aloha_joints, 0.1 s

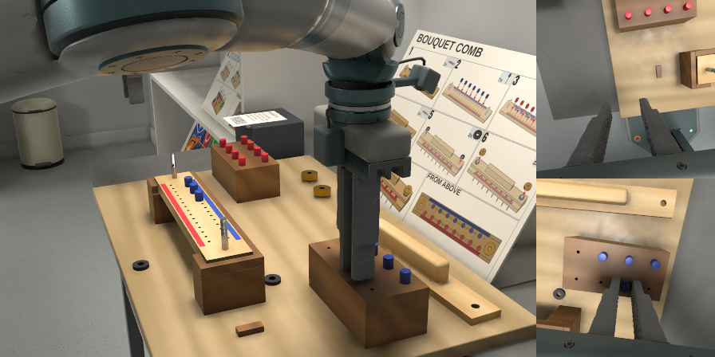R joints 119 50 -124 103 -74 76 -133, 595 -337 92, 0 0 -100, -2 -100 0, 18. L joints 132 43 -118 126 -64 76 -109, 462 204 184, 0 0 -100, -2 -100 0, 42. Torso joints 622. Camera 273 -921 441, 33 88 -35, 93 -37 -3
[2.308, 0.752, -2.051, 2.195, -1.110, 1.328, -1.900, 0.32, 2.076, 0.868, -2.158, 1.793, -1.297, 1.329, -2.327, 0.14, 0.622]

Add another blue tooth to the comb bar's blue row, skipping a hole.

[2.308, 0.752, -2.051, 2.195, -1.110, 1.328, -1.900, 0.32, 2.077, 0.868, -2.157, 1.792, -1.294, 1.332, -2.329, 0.00, 0.622]
